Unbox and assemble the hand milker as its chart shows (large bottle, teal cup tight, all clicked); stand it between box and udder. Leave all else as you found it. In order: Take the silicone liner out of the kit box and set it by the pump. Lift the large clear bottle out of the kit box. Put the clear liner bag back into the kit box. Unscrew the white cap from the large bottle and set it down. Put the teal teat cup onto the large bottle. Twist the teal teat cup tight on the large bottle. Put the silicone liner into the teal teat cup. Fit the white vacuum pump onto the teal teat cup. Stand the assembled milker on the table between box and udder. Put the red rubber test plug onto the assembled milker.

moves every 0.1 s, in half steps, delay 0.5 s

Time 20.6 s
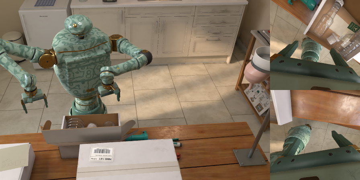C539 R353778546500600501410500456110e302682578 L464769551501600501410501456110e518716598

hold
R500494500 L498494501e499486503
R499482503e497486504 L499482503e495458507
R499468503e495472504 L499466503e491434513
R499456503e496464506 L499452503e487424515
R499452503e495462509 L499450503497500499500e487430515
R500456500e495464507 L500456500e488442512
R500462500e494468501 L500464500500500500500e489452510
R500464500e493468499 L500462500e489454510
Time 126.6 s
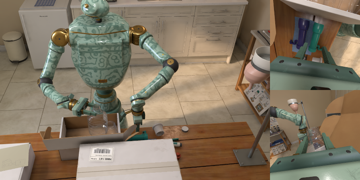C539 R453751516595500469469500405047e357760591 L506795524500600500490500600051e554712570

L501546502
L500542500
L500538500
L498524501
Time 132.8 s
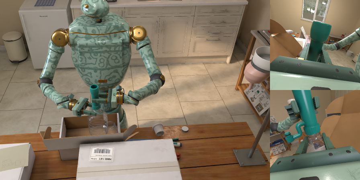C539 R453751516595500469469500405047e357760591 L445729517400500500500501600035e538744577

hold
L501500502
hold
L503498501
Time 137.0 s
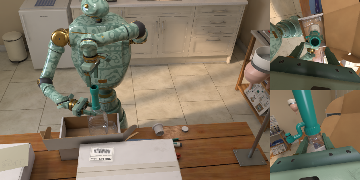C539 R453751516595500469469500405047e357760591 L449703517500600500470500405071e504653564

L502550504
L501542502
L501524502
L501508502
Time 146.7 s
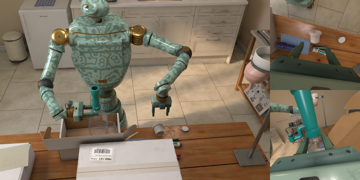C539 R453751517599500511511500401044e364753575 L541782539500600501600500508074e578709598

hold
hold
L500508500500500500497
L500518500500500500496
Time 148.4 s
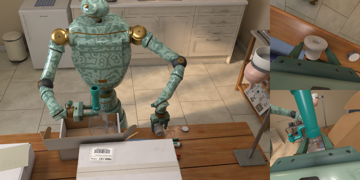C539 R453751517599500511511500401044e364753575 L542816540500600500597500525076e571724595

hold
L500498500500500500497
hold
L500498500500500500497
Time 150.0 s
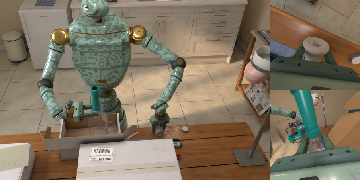C539 R453751517599500511511500401044e364753575 L541818540500600500597500525058e570725594

L500500500
hold
L500498500
L500488500
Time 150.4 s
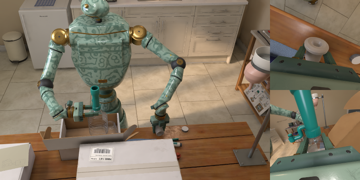C539 R453751517599500511511500401044e364753575 L541818540500600500597500525053e570725594

L500474500
L501450502
L499430503
L500418500e521456508
L497414499
L491412500504498503500
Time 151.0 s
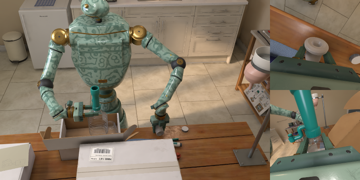C539 R453751517599500511511500401044e364753575 L541818540500600500597500525053e571725595

L486414498505494506500
L473416495510488511500
L461416492512484516500
L445414486517478521500
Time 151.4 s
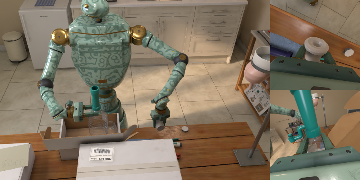C539 R453751517599500512512500401044e364753575 L542804540500600500597500525053e575718597

L435414485521474525500
L428416484522472527500
L425416483523470529500
L428416484523470529500
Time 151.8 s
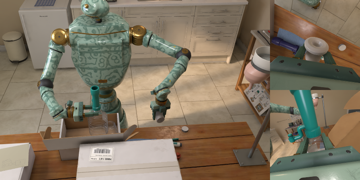C539 R453751517599500512512500401044e364753574 L539786539496600503595503530053e577710597

L428414484521470530500e484472470
L427414482521470530500
L429414481523472529500
L428414479523472529500
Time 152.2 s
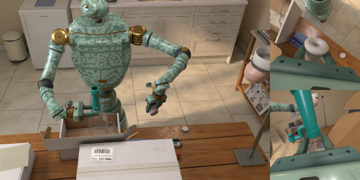C539 R453751517599500511511500401044e364753574 L525768536477596513587514548053e575705591

L428414479521470530500
L431414480521470530500
L431412480521470530500
L430412478521470530500
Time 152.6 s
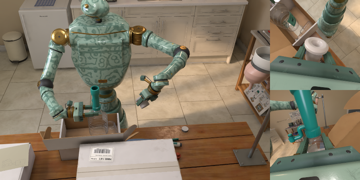C539 R453751517599500511511500401044e364753574 L510749532454586520569521569053e571700584

L432412477521470530500
L433414476521470530500e483514484
L432412477521470530500e480530481
L432420479519472526500e474536477
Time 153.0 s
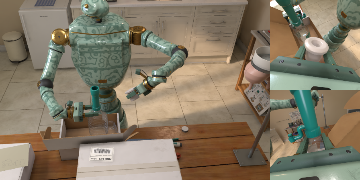C539 R453751517599500511511500401044e364753574 L496733528435573521550521584053e567697579

L432432479517474525500e471538476
L435452485512480521500e469532477
L436474491509486514500e470520479
L435494493503492507500
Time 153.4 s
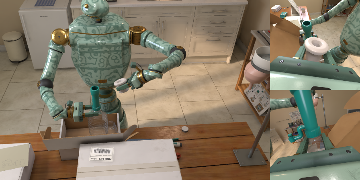C539 R453751517599500511511500401044e364753575 L479712522415551514523513596053e564697575

L435512498
L436520500
L443518501
L459514502
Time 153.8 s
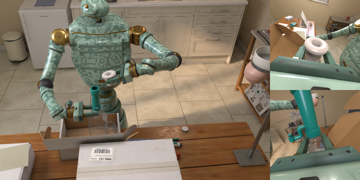C539 R453751517599500511511500401044e364753574 L465698518406535503504502600053e557704570

L475510503
L487504502
hold
hold
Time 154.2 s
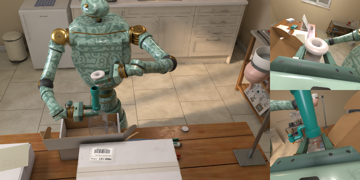C539 R453751517599500511511500401044e364753575 L452698517405532500500500600053e550706565

hold
hold
L501500502501500502500
L501498502
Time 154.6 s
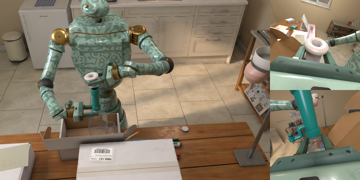C539 R453751517599500512512500401044e364753575 L444701517405532500500500600053e546707563

L501498502500500500500
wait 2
L498512505
L498524505
L498526505
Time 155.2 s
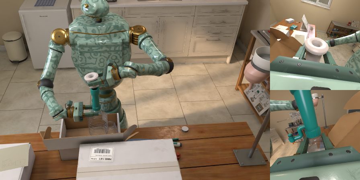C539 R453751517599500511511500401044e364753575 L444701517405531500500500600053e546708564

L499520503
L504512503
L510508502499500503500
L512510501501500511500e510520511
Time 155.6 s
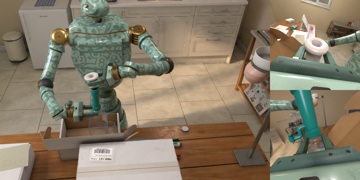C539 R453751517599500511511500401044e364753575 L444702517405532500500500600053e547708564

L507510501500500518500
L504514500500500518500
L501520502501500515490
L501526502500500513497
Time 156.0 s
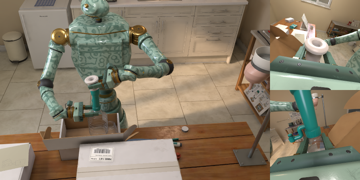C539 R453752517599500512512501401044e364753575 L444706518405531500500500600053e547711565

L501526502500500509500
L499516503
L499504503500500500509
hold
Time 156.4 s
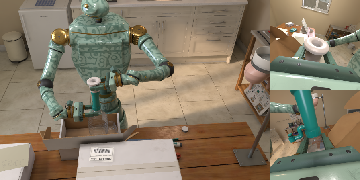C539 R453751517599500512512500401044e364753575 L446709518402521500500500600055e548718567

L500498500500500500509
hold
L501498502500500500509
hold
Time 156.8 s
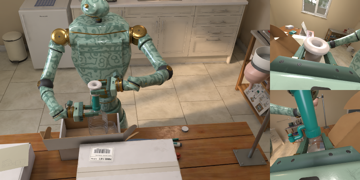C539 R453751517599500512512500401044e364753575 L446714518401515500500500600056e547724570

hold
hold
L498508501500500500508
L498514501
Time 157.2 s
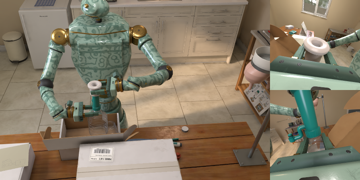C539 R453751517599500512512500401044e364753575 L446714518401515500500500600057e547724570

L501516502
L501518502
L501518502
L500520500
L498518501
L499514503
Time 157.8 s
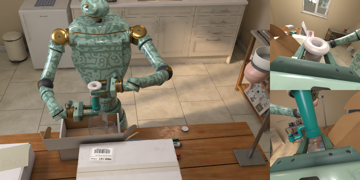C539 R453751517599500512512500401044e364753575 L445715518401515500500500600057e547725570

L500504504
L499498503
L499492503
L499488503
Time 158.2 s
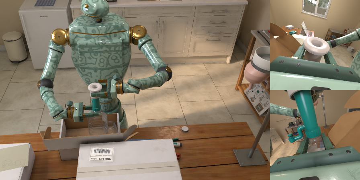C539 R453752517599501512512500401044e364753575 L446718518401514500500500600057e547727571

hold
hold
hold
L502500504503502501507
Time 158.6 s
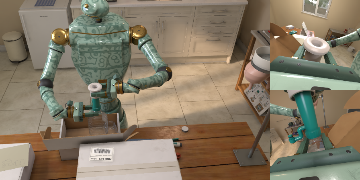C539 R453752517599500511511500401043e364753575 L446717518401514499499500600057e547727571

L502504504503502501519
hold
hold
L498500501500500500500
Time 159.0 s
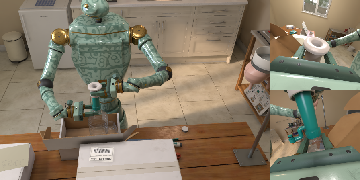C539 R453751517599499511511500401043e364753575 L446716518401515499499501600057e547726570

L501498502
L514496502
L532494502
L558492501e535488519
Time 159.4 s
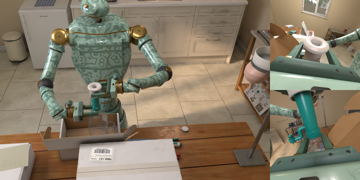C539 R453751517599499511511500401043e364753575 L446717518401514500500500600076e547726571

L582494501499500498500
L594506502498500492500
L592524503499502485495e535498532
L588548502500502476500
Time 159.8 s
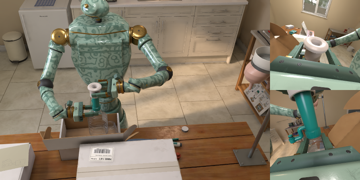C539 R453751517599500511511500401043e364753575 L447717518401514500500500600076e548726571

L584568500499500470497
L584576500498500468500
L584578500499500465496
L585578502498500463500
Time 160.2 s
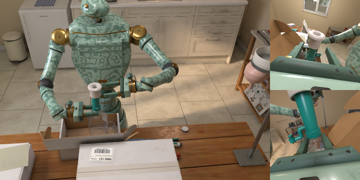C539 R453751517599500511511500401043e364753575 L465717518402518499499501600076e557724577

L584576500498498463497
L584576500499498465500
L584578500499500465496
L585576502497500466500
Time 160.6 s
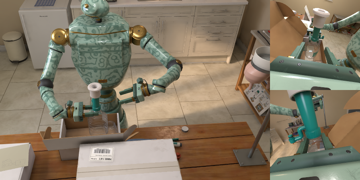C539 R453751517599500511511500401043e364753575 L484732518408539499500502600064e563722583

L585574502497500466497
L587574501499498465500
L586576499498498463496e508494507
L586574499498498463500
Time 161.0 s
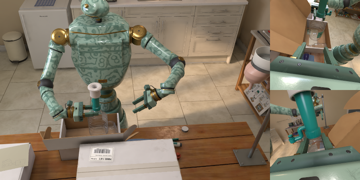C539 R453751517599500511511500401043e364753575 L503749517421561498500503600057e568720587

L589572500497498466497
L589572500497500466500
L587574501498500463496
L586572499498498463500
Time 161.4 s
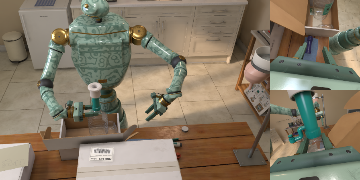C539 R453751517599500511511500401043e364753575 L521765517439579496500505600050e570720590

L586570499497498466497
L584568500497500466500
L577562499496500469500
L557546499498498477500
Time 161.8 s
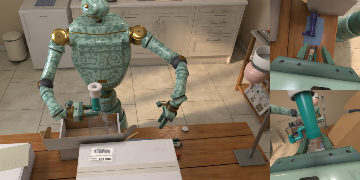C539 R453751517599500511511500401043e364753574 L541781517461592494502507600043e571720591

L536528501498498486500
L515512499498500492500
hold
hold
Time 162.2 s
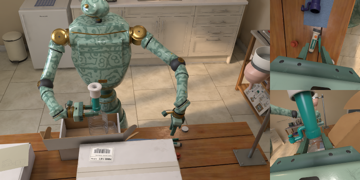C539 R453751517599500511511500401043e364753574 L559796516485599493503508600040e569723591

hold
hold
hold
L501524497495504503500
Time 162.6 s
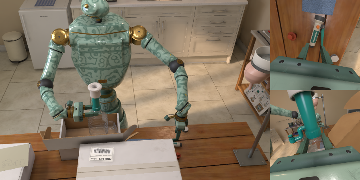C539 R453751517599500511511500401043e364753574 L566802516494600492504508600040e568726590

L503550492491508504500
L503556492490508503500
L501550493492506502500
L497544495495504503500
L496538495
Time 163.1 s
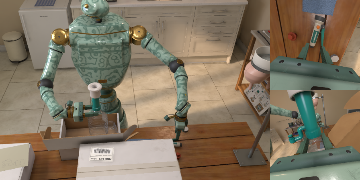C539 R453751517599500511511500401043e364753574 L566802516494600492504508600040e567726590

L496536495
L498532496
L499518498
L500508500499500498500
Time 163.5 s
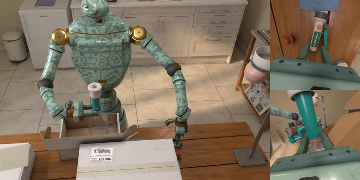C539 R453751517599500511511500401043e364753574 L566813514491599486509514599040e563731589

L500508500499500498472
hold
L499508498
hold
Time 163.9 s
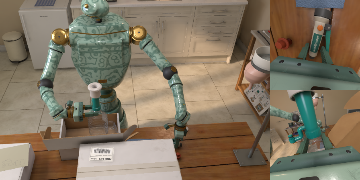C539 R453751517599500512512500401043e364753574 L566820513490598486509515598040e558735585

hold
hold
L499496498
L499482498
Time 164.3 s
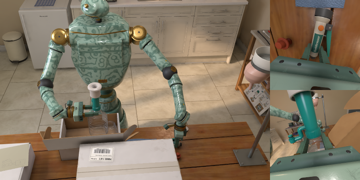C539 R453751518599500512512500401043e364753575 L566821513491599485509515598026e557735585

L500452500
L499428503e541462520
L499414503501500502500
L496412502500500504500
L486416507500498509500
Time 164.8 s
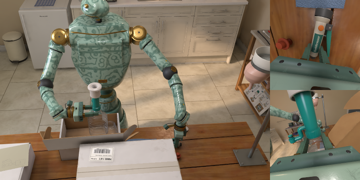C539 R453751517599500511511500401043e364753575 L565820513491599485510516598026e558735585

L472420511499496512500
L455426517498496519500
L440432522497494526500
L423438528496492533500
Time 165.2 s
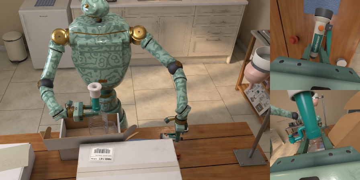C539 R453751517599500511511500401043e364753575 L565805513491598485509516598026e565728589

L411444532496492537500
L405444534496492542500
L405444534496490542500
L405442534495490540500
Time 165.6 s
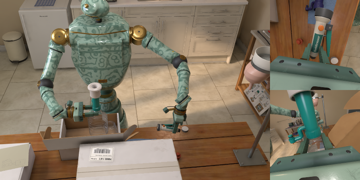C539 R453751517599500512512500401043e364753575 L558789516482597483505518598026e572721595

L405440534493490541500
L406440536493492541500e515482535
L408440535495492540500
L407440533496490542500
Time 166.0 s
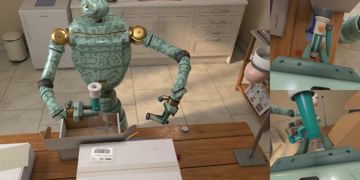C539 R453751517599500512512500401043e364753575 L540777522458588477492522597026e578718604

L407440533494490543500
L408440535493490541500
L411438536493490541500
L410438534493492541500
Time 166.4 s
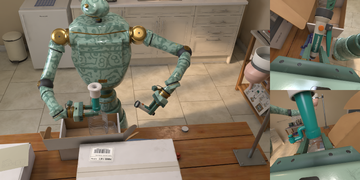C539 R453751517599500512512500401043e364753575 L520765530437572470479522595026e581715612

L412440533494492538500
L412440533494490538500
L416442533494490538500
L435454527494494529500
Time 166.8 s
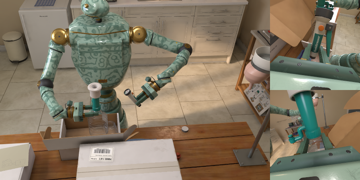C539 R453751517599500512512500401043e364753575 L500753537422549461465517592026e583714617

L451470519496498520500e485540492
L461478512498498514500e478564504
L469480508499496512500e472570511
L469480510499496512500e468568513
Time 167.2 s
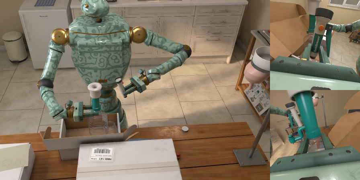C539 R453751517599500512512500401043e364753575 L482740544415524454454509589026e582716618

L456482505497496512500
L433480494498496514500
L416484482499496512500
L412492473
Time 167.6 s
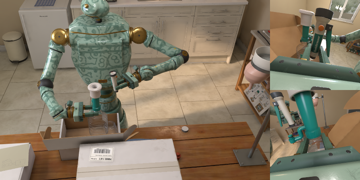C539 R453751517599500512512500401043e364753575 L472734547414511451451504587026e579725616

L425498474
L448498480
L473500491
L490500498
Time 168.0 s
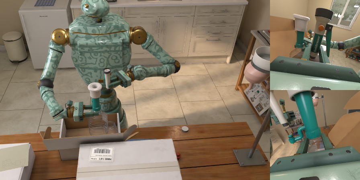C539 R453751517599500511511500401043e364753575 L460730547414501449449500586026e567744616

hold
hold
L495500485
L490500469501500502500
